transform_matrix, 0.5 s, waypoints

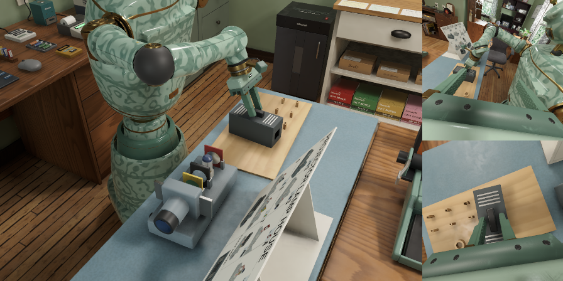R 524 -94 102, 41 -2 -91, -6 -100 0, 29. L 368 194 356, -1 -95 -30, -100 0 3, 110. Base. Camera 896 -989 737, -40 68 -62, 87 50 -1
right matrix: 0.910 -0.059 0.410 0.524 -0.056 -0.998 -0.020 -0.094 0.410 -0.004 -0.912 0.102; gripper: 0.029
left matrix: 0.032 -0.999 -0.006 0.368 -0.303 -0.004 -0.953 0.194 0.953 0.032 -0.303 0.356; gripper: 0.110
base: 0.000 0.000 0.000

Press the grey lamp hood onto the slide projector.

right matrix: 0.909 -0.068 0.410 0.525 -0.064 -0.998 -0.023 -0.093 0.411 -0.005 -0.912 0.100; gripper: 0.000
left matrix: 0.031 -0.999 -0.006 0.367 -0.303 -0.004 -0.953 0.194 0.953 0.032 -0.303 0.356
base: 0.000 0.000 -0.001
